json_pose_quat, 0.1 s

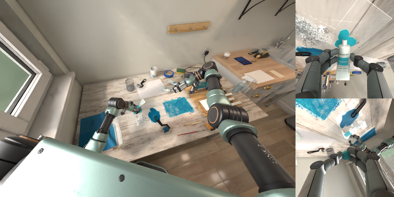R 633 -44 224, -21 73 -65, -94 3 35, 9, tips 0 -12 145, 12 13 145, -12 15 145. L 525 208 49, 48 -34 -81, 61 80 3, 25, tips 0 19 145, 12 -22 146, -12 -24 146. Base. Head 14 52. Camera 127 19 726, 60 15 -79, 24 -97 0
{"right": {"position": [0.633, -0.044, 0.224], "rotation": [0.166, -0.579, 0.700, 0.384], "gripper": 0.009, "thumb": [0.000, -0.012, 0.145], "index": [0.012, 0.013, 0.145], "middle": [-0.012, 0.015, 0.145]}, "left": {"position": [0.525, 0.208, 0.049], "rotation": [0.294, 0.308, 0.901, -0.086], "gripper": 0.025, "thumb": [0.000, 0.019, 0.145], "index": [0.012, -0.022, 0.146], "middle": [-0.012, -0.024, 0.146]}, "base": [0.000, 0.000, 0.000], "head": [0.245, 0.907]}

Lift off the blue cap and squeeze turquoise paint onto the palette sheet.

{"right": {"position": [0.633, -0.044, 0.225], "gripper": 0.000, "thumb": [0.000, 0.014, 0.130], "index": [0.012, -0.006, 0.136], "middle": [-0.012, -0.009, 0.134]}, "left": {"position": [0.528, 0.213, 0.049], "gripper": 0.010, "thumb": [0.000, -0.007, 0.132], "index": [0.012, 0.001, 0.137], "middle": [-0.012, -0.001, 0.137]}}
